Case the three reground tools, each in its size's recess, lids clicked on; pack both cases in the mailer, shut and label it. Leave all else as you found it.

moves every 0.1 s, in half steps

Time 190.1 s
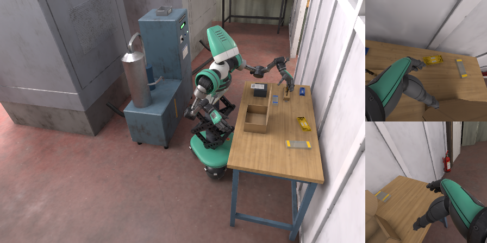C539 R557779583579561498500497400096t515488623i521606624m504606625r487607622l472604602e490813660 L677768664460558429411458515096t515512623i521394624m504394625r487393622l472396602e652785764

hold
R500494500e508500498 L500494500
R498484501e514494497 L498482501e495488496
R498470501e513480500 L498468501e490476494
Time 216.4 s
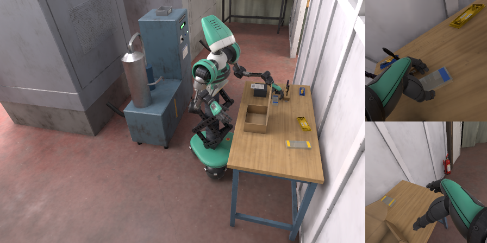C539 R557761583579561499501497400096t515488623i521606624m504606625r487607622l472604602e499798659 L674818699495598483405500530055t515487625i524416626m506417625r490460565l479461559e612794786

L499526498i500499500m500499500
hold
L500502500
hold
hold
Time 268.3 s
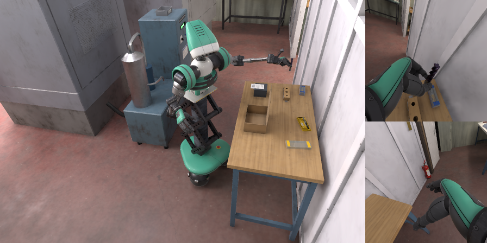C539 R496761563577561483480497402096t515488623i521606624m504606625r487607622l472604602e455798649 L708760735578558475469500405003t515465624i516440625m507455563r490458556l478458551e608761781

L500440500
L500466500
hold
L498498501
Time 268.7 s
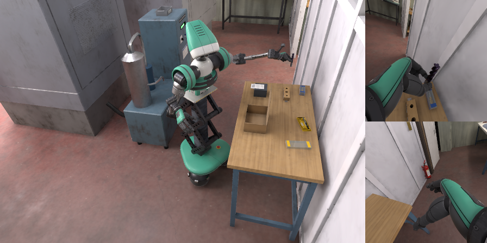C539 R496760563577561482480497402096t515488623i521606624m504606625r487607622l472604602e455798649 L708749735578558475469500405003t515465624i516440625m507455563r490458556l478458551e611757780

hold
hold
L500498500 B501501493
B503503480
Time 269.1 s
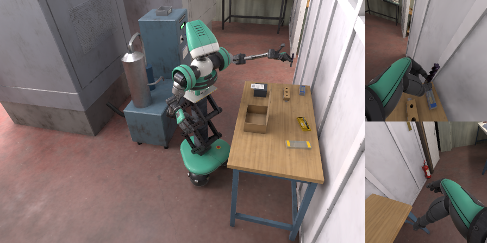C539 R496760563577561482480497402096t515488623i521606624m504606625r487607622l472604602e455798650 L708749735578557475469500405003t515465624i516440625m507455563r490458556l478458551e612758780

B506506464
B509508451
B511509440
L501500497500498500500 B512510432
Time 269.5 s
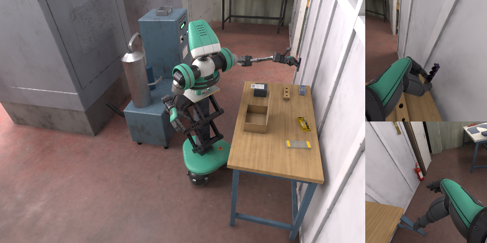C539 R481760567574561472467497406096t515488623i521606624m504606625r487607622l472604602e452798658 L716750707573557464456500410003t515465624i516440625m507455563r490458556l478458551e625758765

B512511427
B513512425
B513511426
B512511431
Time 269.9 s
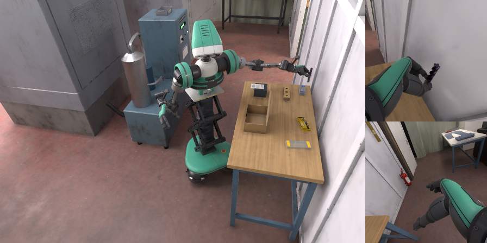C539 R460760576566561457447497415096t515488623i521606624m504606625r487607622l472604602e451798671 L719749663565557449438500421003t515465624i516440625m507455563r490458556l478458551e643757739

B510509439
B508508450
L497496504 B506506463
B504504478
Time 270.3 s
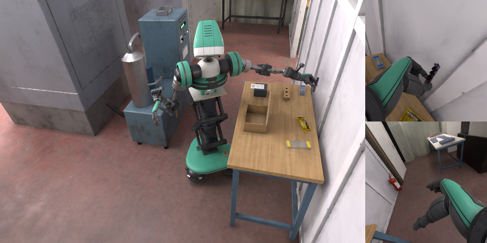C539 R446761585559561447435497424096t515488623i521606624m504606625r487607622l472604602e452798680 L715750632556557441427500431003t515465624i516440625m507455563r490458556l478458551e652757719

hold
hold
hold
hold
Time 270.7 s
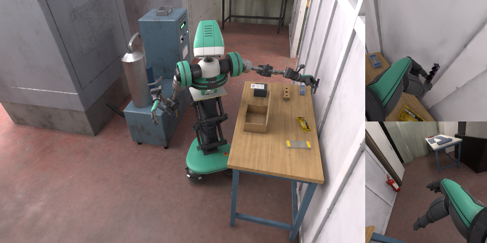C539 R445760586558561446434497425096t515488623i521606624m504606625r487607622l472604602e452798681 L715749629555557440426500433003t515465624i516440625m507455563r490458556l478458551e653757716

hold
hold
hold
L498506496501502502500
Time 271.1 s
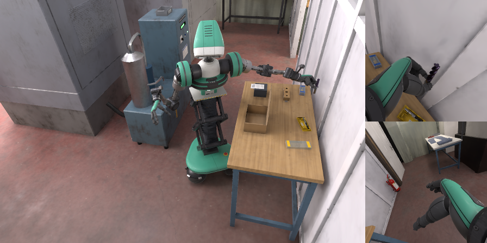C539 R445760586558561446434497425096t515488623i521606624m504606625r487607622l472604602e452798681 L715750629555557440426500433003t515465624i516440625m507455563r490458556l478458551e653757716

L497520490505506506500e496510493
L497538481510510511500e495518485
L494560470515516517500e493524477
L486586455525528528500e496520471
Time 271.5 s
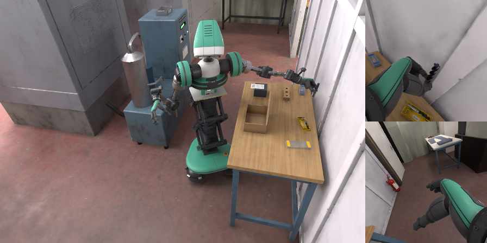C539 R445760586558561446434497425096t515488623i521606624m504606625r487607622l472604602e452798681 L714756626549563440423499436003t515465624i516440625m507455562r490458556l478458551e652761714

L478600448538538535500e502506465
L474594453545544535500e510486466
L475574464545542531500e514472466
L476556474542538526500e514468466
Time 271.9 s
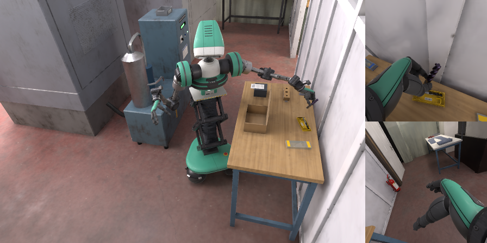C539 R445760586558561446434497425096t515488623i521606624m504606625r487607622l472604602e452798681 L708779616512589455408493461003t515465624i516440625m507455562r490458556l478458551e653759706

L479544481540536520500e512472462
L485536488539534518500e508478458
L487530491539532514500e505480457
L489524492539530511500e502480456
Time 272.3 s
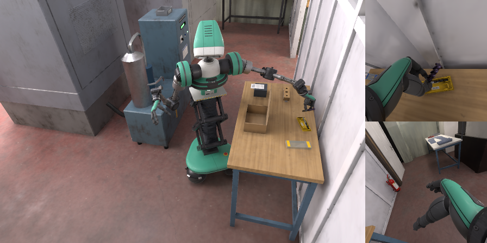C539 R445761586558561446434497425096t515488623i521606624m504606625r487607622l472604602e452798681 L703787614492597479403488480003t515465624i516440625m507455562r490458556l478458551e655754697

L492522497540530509500e501480457
L494516501537530506500e501480462
L496510505534528505500e500478469
L499506507530524502500e500482473
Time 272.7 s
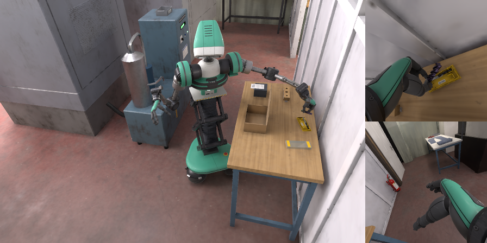C539 R445760586558561446434497425096t515488623i521606624m504606625r487607622l472604602e452798681 L702792615485598510401485498003t516465624i516440625m507455562r490458556l478458551e655750689

L504500507527520500500e499484480
L505498509521516498500e502482486
L505496509515512499500e504482494
L504496507511508499500e502488495
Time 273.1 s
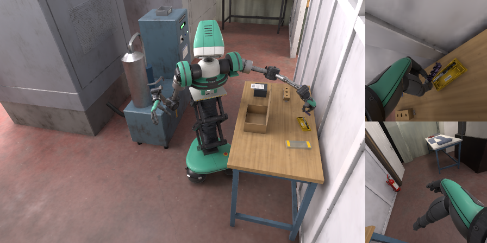C539 R445760586558561446434497425096t515488623i521606624m504606625r487607622l472604602e452798681 L702792617487595530402484509003t516465624i516440625m507455562r490458556l478458551e655746686

L502496504506504499500e500494496
hold
hold
hold
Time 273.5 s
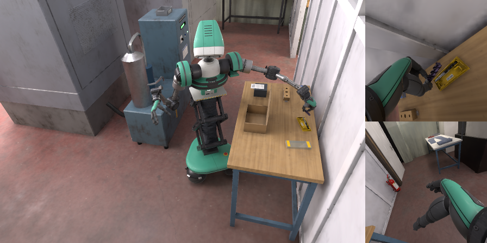C539 R445760586558561446434497425096t515488623i521606624m504606625r487607622l472604602e452798681 L703792618489593534402484511003t516465624i516440625m507455562r490458556l478458551e655745685

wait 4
L497496499
hold
hold
L500498500
L500502500
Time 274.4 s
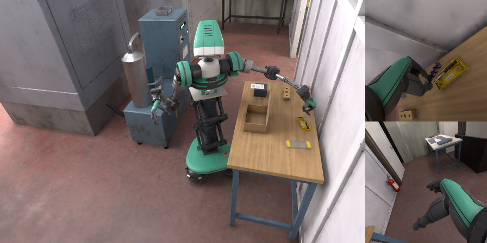C539 R445760586558561446434497425096t515488623i521606624m504606625r487607622l472604602e452798681 L703792618489593534402484511003t516465624i516440625m507455562r490458556l478458551e655746685

L500528500
L500556500
L500570500
L500564500
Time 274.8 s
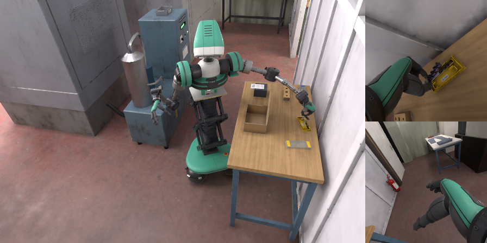C539 R445761586558561446434497425096t515488623i521606624m504606625r487607622l472604602e452798681 L703802618488593534402484511003t516465624i516440625m507455562r490458556l478458551e654749685

L500538500
L500510500500500500500t500486495r500499500
hold
hold
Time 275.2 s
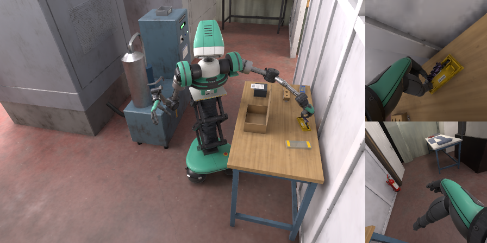C539 R445760586558561446434497425096t515488623i521606624m504606625r487607622l472604602e452798681 L703807618488593534402484511003t516465624i516440625m507455562r490457556l478458551e654750684

L498516501491506500500
L497534504484512499500
L496538506484512499500
L497532504486510498500
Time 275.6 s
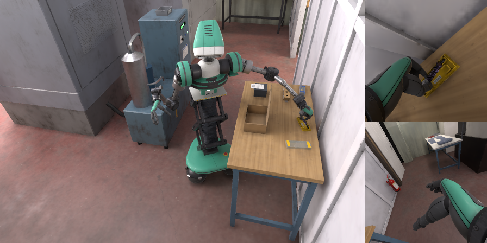C539 R445760586558561446434497425096t515488623i521606624m504606625r487607622l472604602e452798681 L702814618491596526403485519003t516465624i516440625m507455562r490457556l478458551e655751690

L496524502
L499516503
L500508504
L500504509
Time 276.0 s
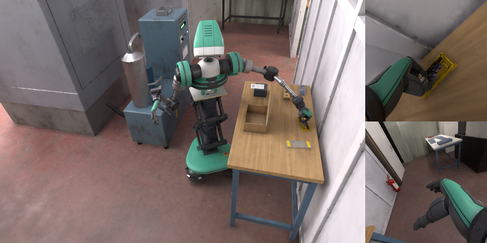C539 R445761586558561446434497425096t515488623i521606624m504606625r487607622l472604602e452798681 L702817619492597524403486521003t516465624i516440625m507455562r490457556l478458551e655751693

hold
hold
hold
hold
L500498500t500493498i501508498
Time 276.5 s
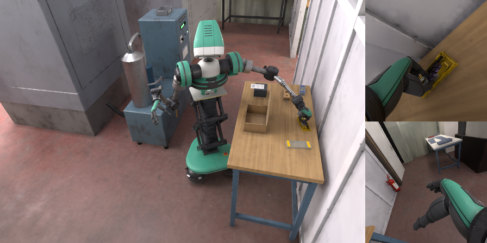C539 R445760586558561446434497425096t515488623i521606624m504606625r487607622l472604602e452798681 L702818619492597524403486521003t516465624i516440625m507455562r490457556l478458551e655751693

Lt501500500i500501500
Lt500501500i500499500
Lt500502500i500499500
Lt499505500i499495500m500500502r500501502l500501501
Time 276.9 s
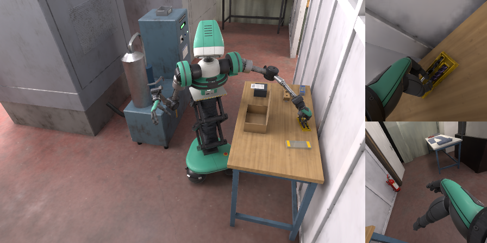C539 R445760586558561446434497425096t515488623i521606624m504606625r487607622l472604602e452798681 L702817619492597524403486521004t516466624i516439625m507455562r490457556l478458551e655751693

Lt499506500m500501507r500502504l500501504
Lm500501505r500501503l500501503
Li500498500m500502505r500501506l501501505
Lm500502504l501501504
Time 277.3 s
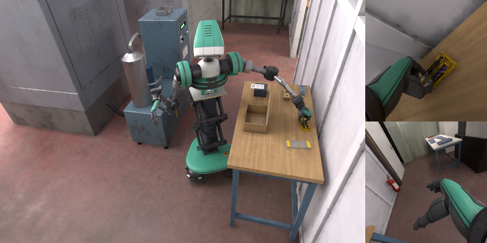C539 R445761586558561446434497425096t515488623i521606624m504606625r487607622l472604602e452798681 L702817619492597524403486521011t515472624i515435626m507457568r490459560l478460555e655751693

Lr500501505l501501504
Lm499500502r500500502l500500502
Lm499499502r500500502
Ll500500501
hold
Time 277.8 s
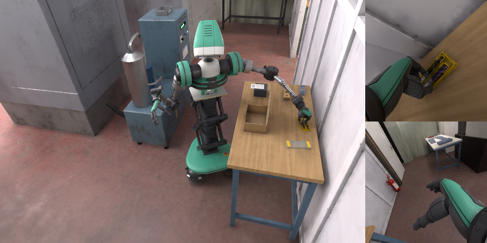C539 R445761586558561446434497425096t515488623i521606624m504606625r487607622l472604602e452798681 L702817619492597524403486521011t515472624i515434626m506458573r490460566l479461560e655751693

Lm500499501
Lm500499501
L500494500m500499501
L500482500m500499501
L500468500
L500456500
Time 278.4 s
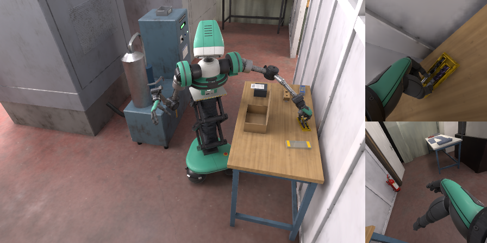C539 R445761586558561446434497425096t515488623i521606624m504606625r487607622l472604602e452798681 L702814619492597524403487521012t515472624i515434626m506457574r490460566l479461560e656750694

L500454500
L500456500
L500468500
L500484500
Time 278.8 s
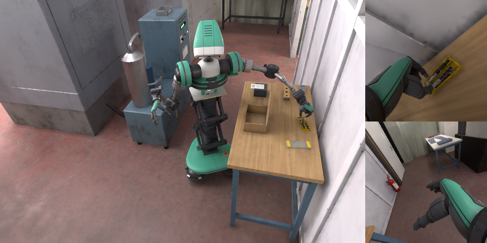C539 R445760586558561446434497425096t515488623i521606624m504606625r487607622l472604602e452798681 L702805619492597524403487521012t515472624i515434626m506456574r490460566l479461560e657747695

hold
hold
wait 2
L489480501
L478458500
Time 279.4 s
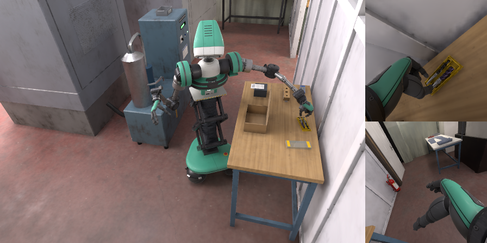C539 R445761586558561446434497425096t515488623i521606624m504606625r487607622l472604602e452798681 L702804619492597524403486521012t515472624i515434626m506456574r490459566l479461560e657747695

L466434499
L457420499
L453412499
L455416500
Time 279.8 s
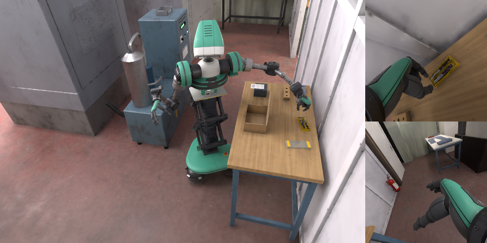C539 R445760586558561446434497425096t515488623i521606624m504606625r487607622l472604602e452798681 L693788619492597523403487521012t515472624i515434626m506456574r490459566l479461560e658743698

L463432498e503484496
L475452499e502488495
L488474499e501492497
L496490500e500496500
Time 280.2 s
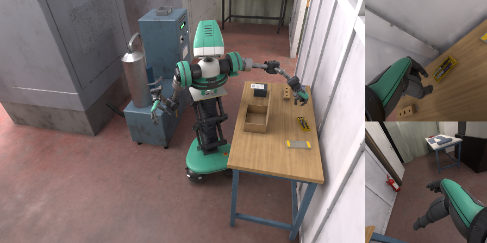C539 R445761586558561446434497425096t515488623i521606624m504606625r487607622l472604602e452798681 L688777619492597524403487521012t515472624i515434626m506456574r490459566l479461560e658740697

hold
hold
hold
hold
B501499500
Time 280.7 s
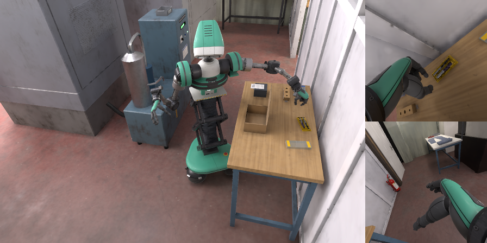C539 R445761586558561446434497425096t515488623i521606624m504606625r487607622l472604602e452798681 L688777619492597524403487521012t515472624i515434626m506456574r490459566l479461560e658740697

B504496501
B508492502
L498500496 B513487504
B517483506
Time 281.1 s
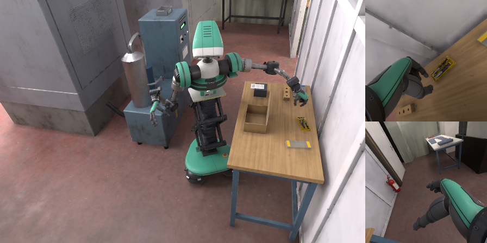C539 R444760582558561446434497425096t515488623i521606624m504606625r487607622l472604602e450798677 L686777617491597524403486520012t515472624i515434626m506456574r490459566l479461560e656740694

B522479507
B526475508
B529471510
B532468511
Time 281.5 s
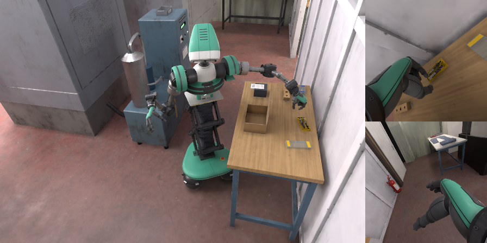C539 R438760565560561448437497423096t515488623i521606624m504606625r487607622l472604602e443798662 L679777606491597524402486517012t515472624i515434626m506456574r490459566l479461560e648740685

B536465512
B540462513
B542460514
B544458514
